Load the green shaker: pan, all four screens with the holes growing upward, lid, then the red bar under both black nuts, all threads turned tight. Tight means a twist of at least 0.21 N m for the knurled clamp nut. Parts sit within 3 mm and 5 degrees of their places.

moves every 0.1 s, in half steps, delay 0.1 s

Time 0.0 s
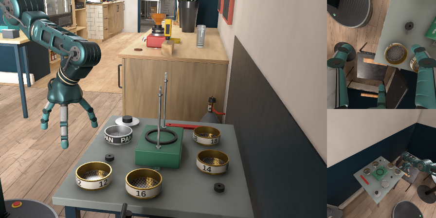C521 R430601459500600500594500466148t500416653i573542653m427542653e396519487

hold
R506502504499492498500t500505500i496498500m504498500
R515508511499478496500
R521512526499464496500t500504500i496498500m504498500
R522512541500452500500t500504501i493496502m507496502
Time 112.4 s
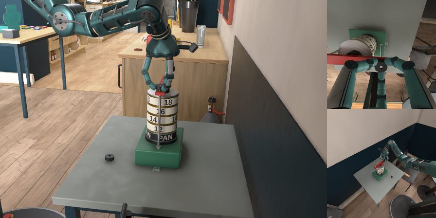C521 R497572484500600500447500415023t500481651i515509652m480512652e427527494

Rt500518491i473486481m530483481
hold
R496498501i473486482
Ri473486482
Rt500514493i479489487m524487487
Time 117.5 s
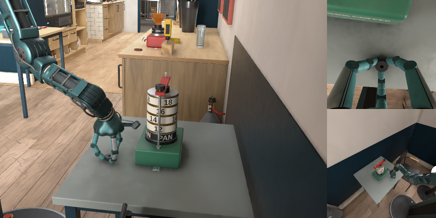C521 R455638487500600500450500413026t500480652i519511653m480511652e393555502

hold
R501482502i486492493
R503462501
R503440501
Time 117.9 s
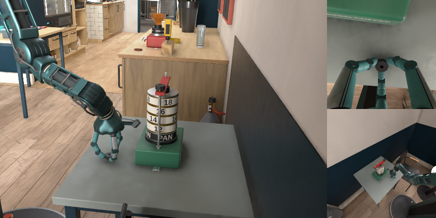C521 R455635487500600500450500413025t500481652i518511652m481511652e392555502

R503420503
R510402509500502500500
R514396514
R523394521501504502500
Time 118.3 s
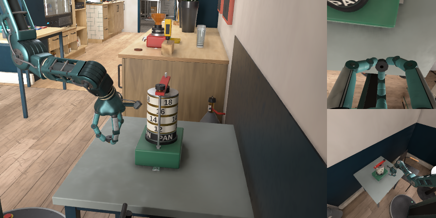C521 R456618489501600500449500414025t500481652i518511652m481511652e389556505

R532396527501506502500
R541400534500508500500
R545406540500508500500
R551410545501510502500
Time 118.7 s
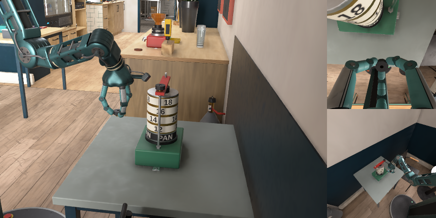C521 R462598494500600500446500416025t500481652i518511652m481511652e394555505

R555414548503510501500
R560420552502510499500
R566426554500512500500
R571432556500512500500
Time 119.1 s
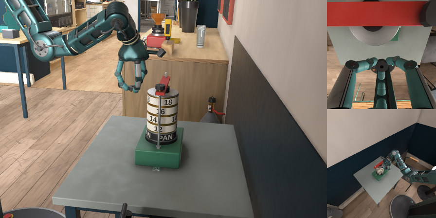C521 R473580504500600500440500420025t500481652i518511652m481511652e405549506

R573438558500512500500
R577444561499514498500
R577454561501514497500
R569474553502512499500
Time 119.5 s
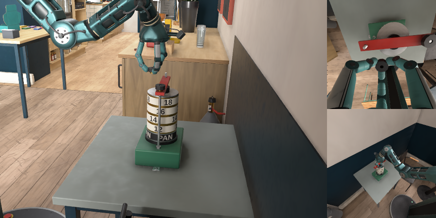C521 R491566517500600500432500427025t500481652i518511652m481511652e419540511

R556494541500508500500
R533512524499504498500
R512522510
R500518500
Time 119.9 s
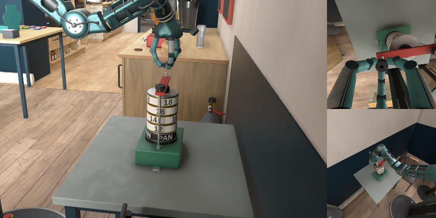C521 R501565525499600500428500430025t500481652i518511652m481511652e427532516

hold
hold
R500500500500502500500
hold
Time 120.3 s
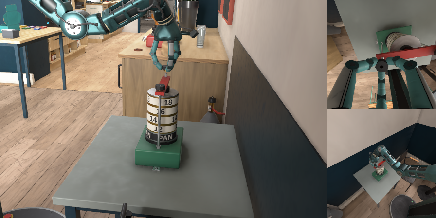C521 R501567525500600500428500430025t500481652i518511652m481511652e427533516

hold
hold
R499502498
R499506496
R499510496
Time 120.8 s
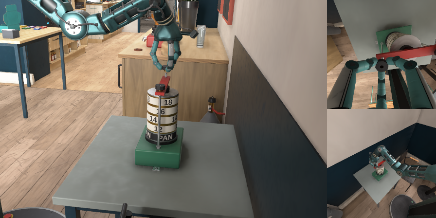C521 R501567525500600500428500431025t500481652i518511652m481511652e427533516

R499510498
R500510500
R500508500
R500508500
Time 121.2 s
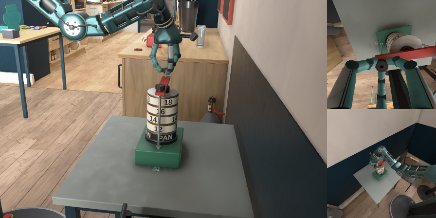C521 R501569524500600500428500431025t500481652i518511652m481511652e426534516

R500510500m513491493
R498510501m513491493
R500508500m513491493
R500504500i486491493m513491493
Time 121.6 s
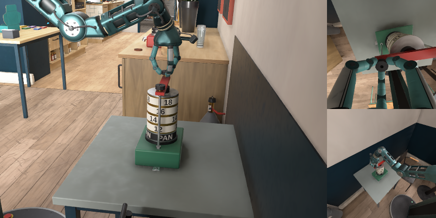C521 R501571524500600500428500431025t500481652i518511652m481511652e425534516

Ri486491493m514491493
R500504500i486491493m513491493
Ri486491493m513491493
Rt500508496i490493495m510493495
R500502500t500503499i496498499m504498499
R500500500t500499500i501500500m499500500
R502500499t500499500
R506500498t500498500i501501500m499501500
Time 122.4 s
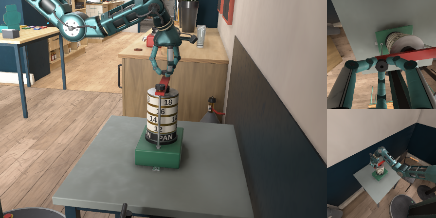C521 R501571524500600500428500431027t500479652i519511652m480512652e425534516

R507498497t500498500i502501500m498501500
R511498500500498500500t500494500i505503500m495503500
R523500515500486500500t500491500i507504500m493504500
R537500529500476500500m493504499
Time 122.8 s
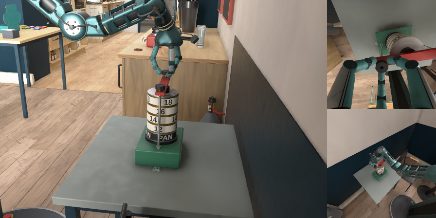C521 R501571524500600500428500431033t500477652i521512652m476514653e426533516

R547500523500478500500
R552500506500488500500t500498500
R543498477
R528498455m503498500
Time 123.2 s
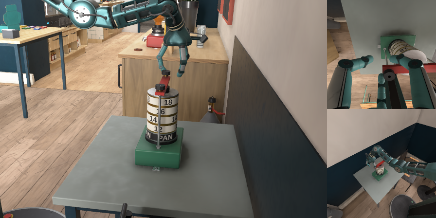C521 R511571528499600500438499421051t500469652i527516652m466520652e435522517

R501500440m505497500
R474502431m506496499
R448508453m499500501
R441508491m495503502
